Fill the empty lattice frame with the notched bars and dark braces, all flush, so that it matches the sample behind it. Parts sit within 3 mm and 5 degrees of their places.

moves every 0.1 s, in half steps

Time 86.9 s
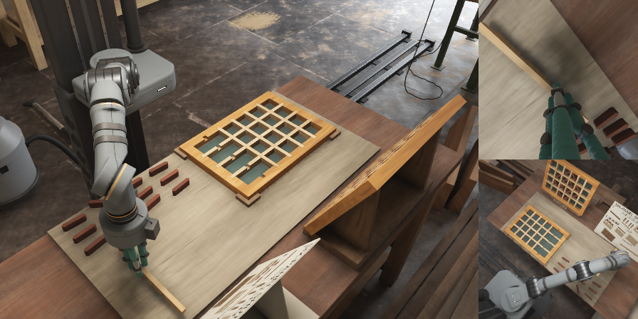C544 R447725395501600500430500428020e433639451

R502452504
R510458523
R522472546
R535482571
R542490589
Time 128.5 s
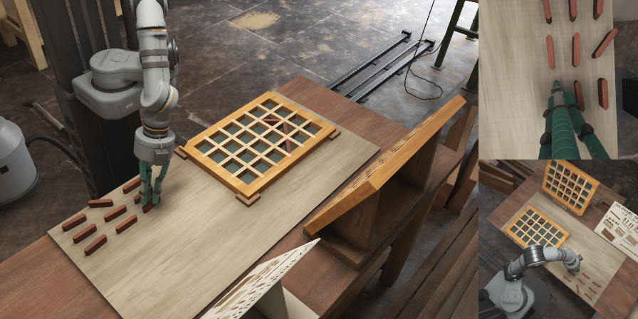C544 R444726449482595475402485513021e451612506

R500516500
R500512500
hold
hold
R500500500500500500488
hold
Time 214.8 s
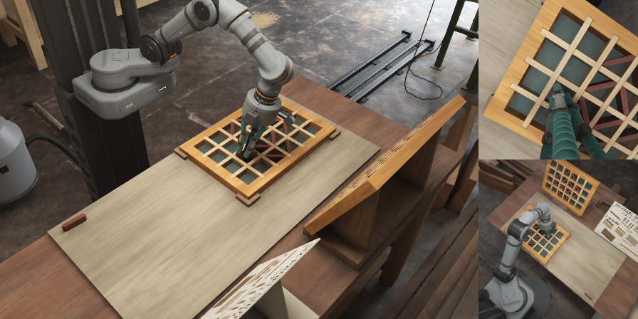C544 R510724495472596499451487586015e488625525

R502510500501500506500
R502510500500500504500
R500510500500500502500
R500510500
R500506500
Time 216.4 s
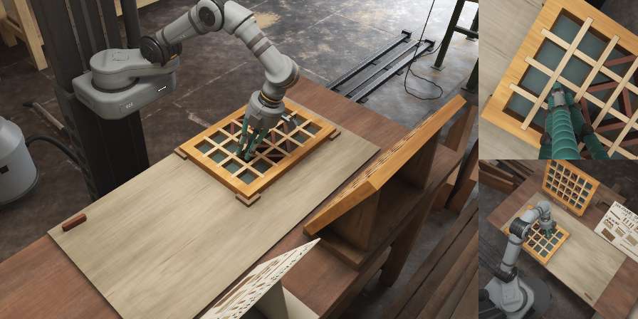C544 R511725495468595499452484586021e491627524

R464474481500494500500
R441480467500492500500
R422488459500490500500
R411494454500488500500
R407498452500486500500
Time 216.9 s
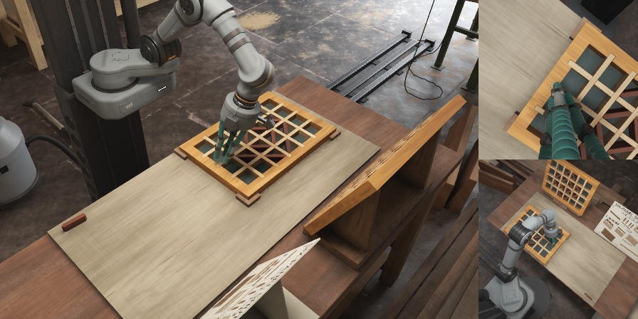C544 R491720485469595496443485581021e480619522

R405500450500484502500
R405500448500482502500
R405500448500482502500
R405498448498482500500e451488488
R407498450498482500500
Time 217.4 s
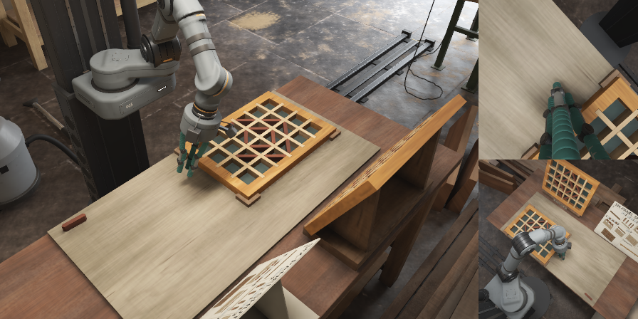C544 R468720472470595492432485572021e466614518

R407500452500482502500
R407500448500480502500
R405500446498480502500
R405498450498482500500
R407498450498482500500
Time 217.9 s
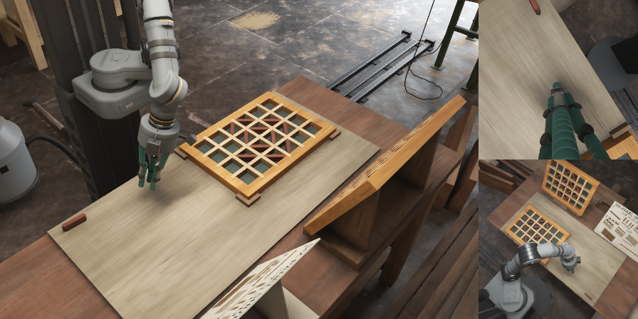C544 R443720459472595486420485558021e453611511

R407500448500482502500
R405500448500482502500
R405500448498484500500
R403500449498484500500
R407500450500484500500
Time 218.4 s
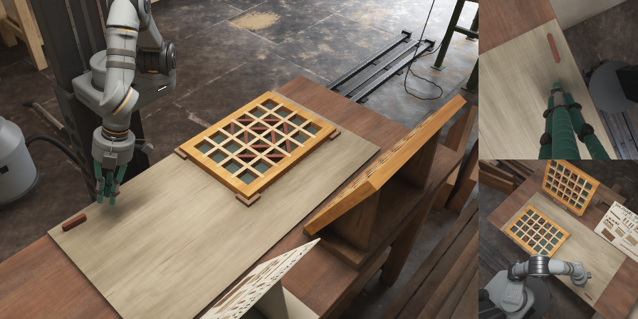C544 R415721443475595482411485543021e440611501

R409500450500486502500
R416504456498488502500
R428506462498490500500
R447510473
R466512481498498500500
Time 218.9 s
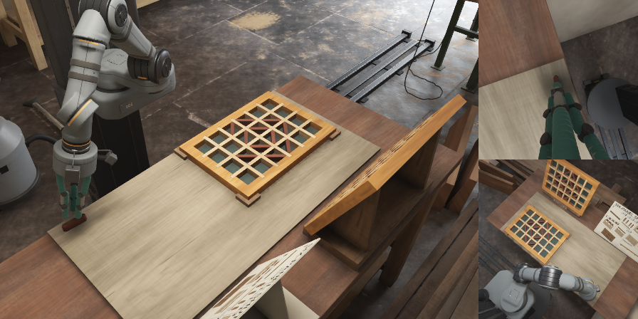C544 R396723433477595480408485536021e427613491

R483512490
R494508499
R498504500
hold
hold
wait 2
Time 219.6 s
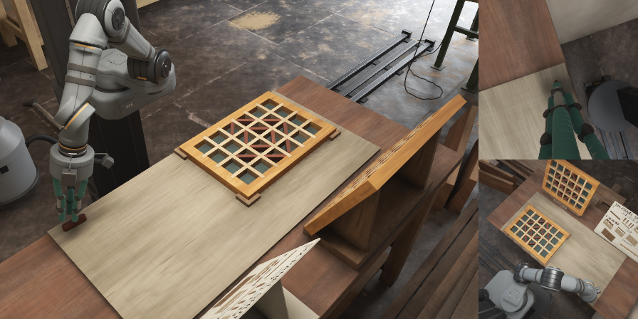C544 R395724432476595479408485535021e425615489

R502508500502498500500
R502516498502496502500
R500520498
R500518500
hold
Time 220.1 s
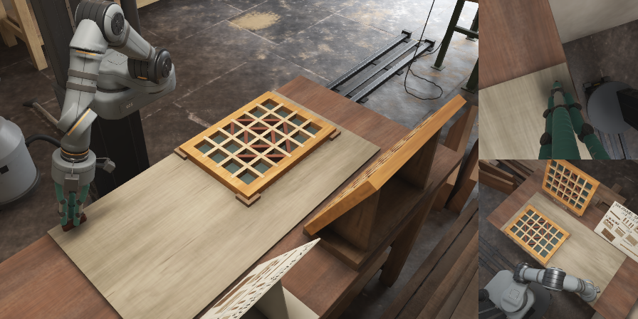C544 R395728432476595480407484534021e425617487

hold
hold
R500502500500500500488
hold
hold
hold
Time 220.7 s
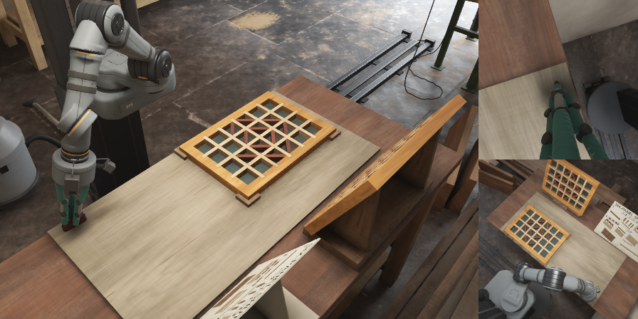C544 R395728432476595480407484534015e425617487

hold
hold
R500500500500500500504
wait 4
R500490500
R500478500
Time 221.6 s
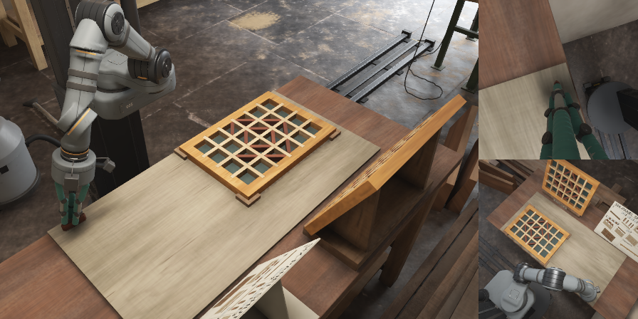C544 R395727432476595479407484534015e425616487

R500462502
R504452504
R521456514500496500500
R541470526502492500500
R564482542502488500500
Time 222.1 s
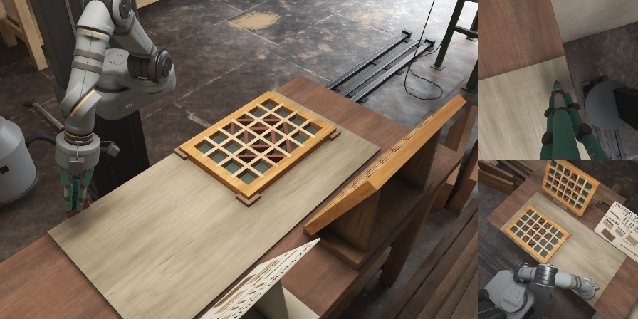C544 R400717435477595479406484531015e429610495

R581490555502484500500
R588496562502482500500
R592500562504480498500
R592502562504478498500
R594502562504476498500
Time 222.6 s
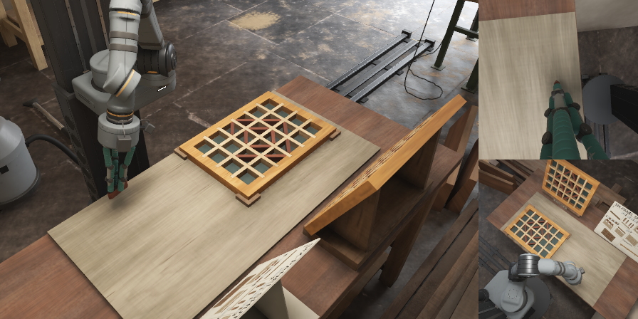C544 R425716453482595476402484511015e440605511

R594500564504476498500
R594500564504476498500
R592502562504474498500
R594502562504474498500
R594502562504474500500
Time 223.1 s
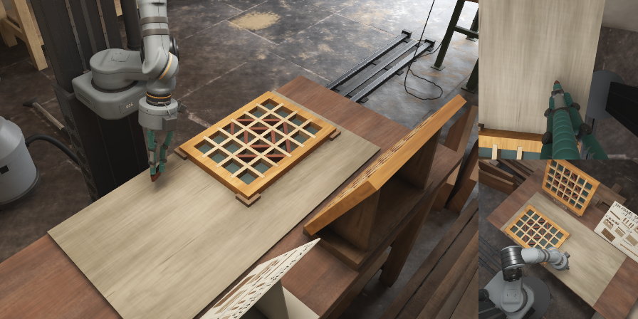C544 R450716470489596475402485488015e449603527

R594500564504474500500
R592502564504476498500
R592502564504476496500
R592502562504476498500
R594500564504476498500
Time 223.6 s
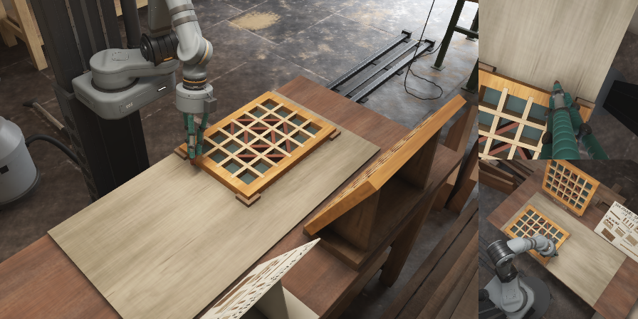C544 R475716487494597475407486466015e455603539

R594502564502478498500
R592502562502480498500e531510533
R584504557502482498500
R573508550502486498500
R553512535502492498500
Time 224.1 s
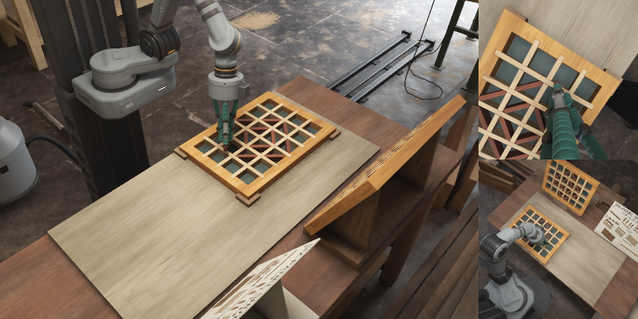C544 R497717502499597475414487451015e464605546

R536514523502494498500
R519512512
R509508505
R502504500
hold
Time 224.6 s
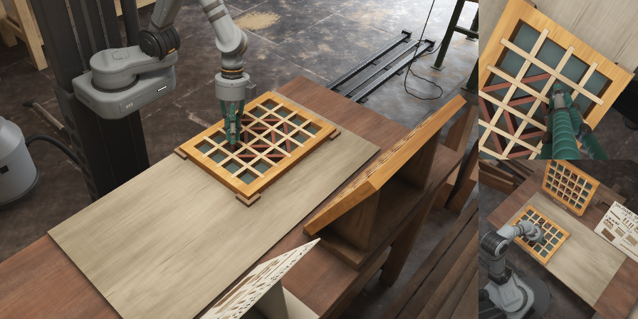C544 R501720505500597476415488449015e467607547

hold
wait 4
R500502500
R498508500
R498510498
R499508494
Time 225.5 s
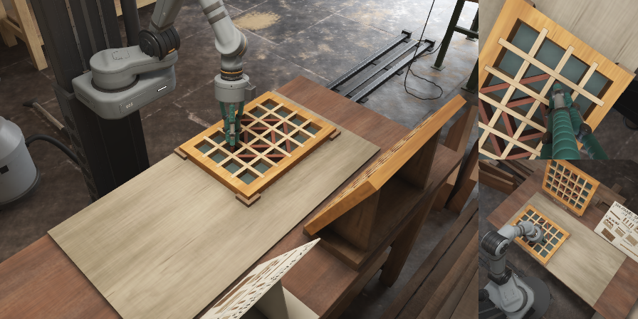C544 R501721505500597476415488450015e467607546

R499506494
R500508498
R500508502498500500500
R498510504494500501500
R498510504492500501500
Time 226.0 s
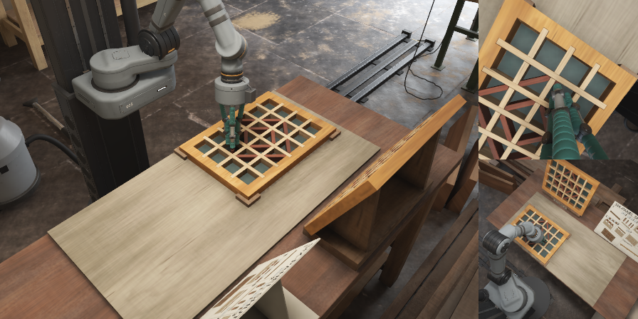C544 R500723504500597474415487450015e469608546

R500510504492500499500
R500508504494500499500
R500510504496500500500
R500510502496500500500
R500510500
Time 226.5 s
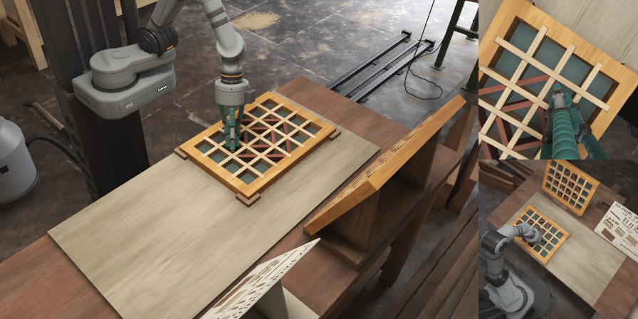C544 R500726505500595469414485451015e470610548

R500506500
hold
hold
R500500500500500500514
R500500500500500500506
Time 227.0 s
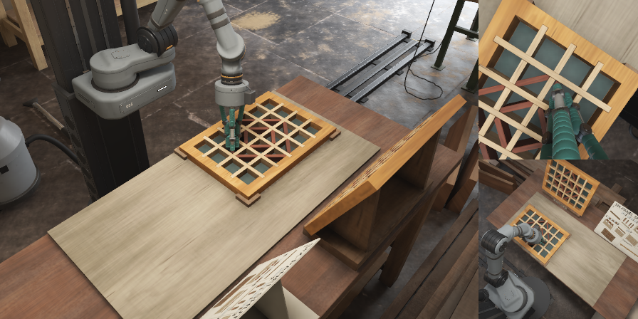C544 R501727505501595468414484451016e470610548

hold
hold
hold
hold
R500490500
R500478500
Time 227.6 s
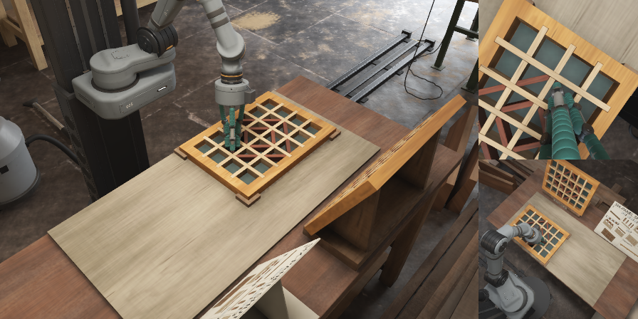C544 R501726505500595468414484451021e470610549

R505458506
R511440513
R527426532
R539422549500500502540
R550426562500500502540
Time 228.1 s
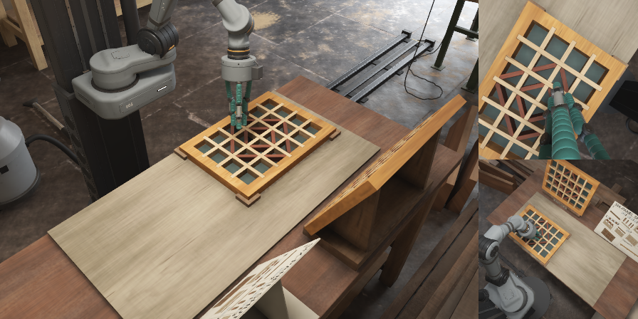C544 R507707513500595468415484451024e463605556

R557436569500500500540
R559442573500500500540
R559446573500500500540
R554452567500500500540
R548462560502500500540
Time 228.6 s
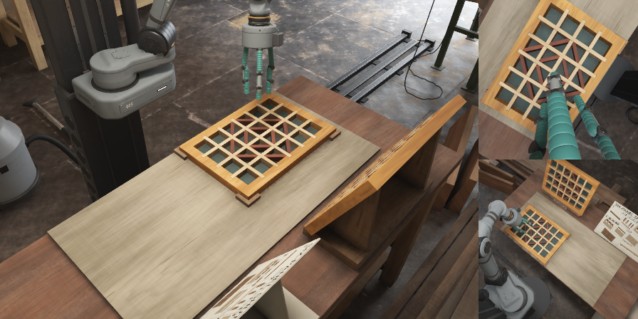C544 R521693532501595468414484451067e465605564

R538470547502500500538
R527478532
R518486518500500500500
R509494511
hold
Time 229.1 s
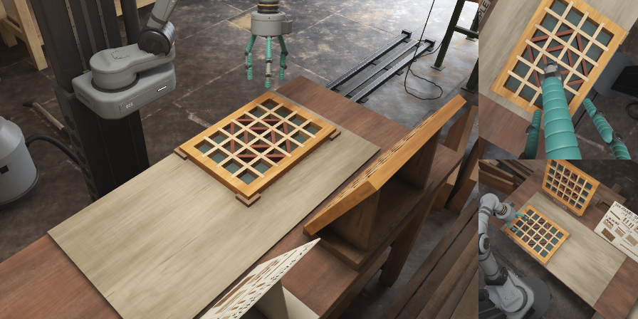C544 R526688538500595469414484451100e469606567

hold
hold
hold
hold
hold
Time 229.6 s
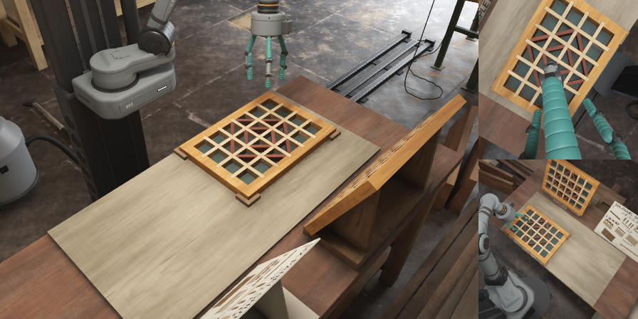C544 R526688538500595469414484451100e469606567

hold
hold
hold
hold
hold
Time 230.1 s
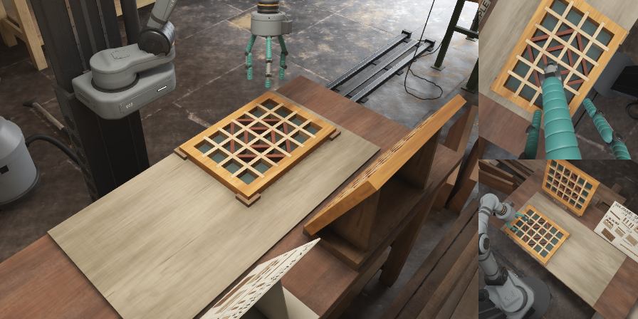C544 R526688538500595469414484451100e469606567

done
